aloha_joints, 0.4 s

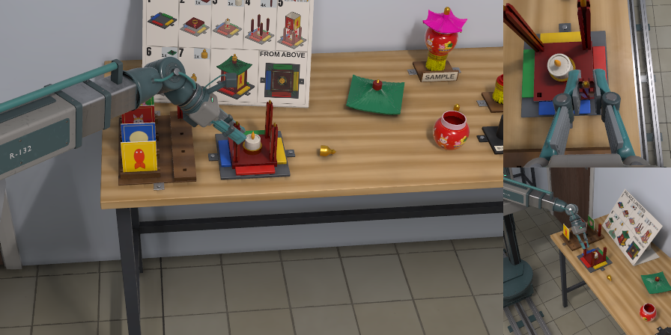R joints -42 82 56 56 -36 -52 -123, 630 377 106, 70 0 -72, 0 -100 0, 13. Torso joints 662. Base. Camera 458 -1062 1284, 11 74 -66, 99 -11 3
[-0.730, 1.426, 0.056, 0.056, -0.632, -0.907, -2.142, 0.13, 0.662, 0.000, 0.000, 0.000]

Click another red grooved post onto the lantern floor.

[-0.729, 1.397, 0.058, 0.058, -0.643, -0.885, -2.122, 0.00, 0.662, 0.000, 0.000, 0.000]
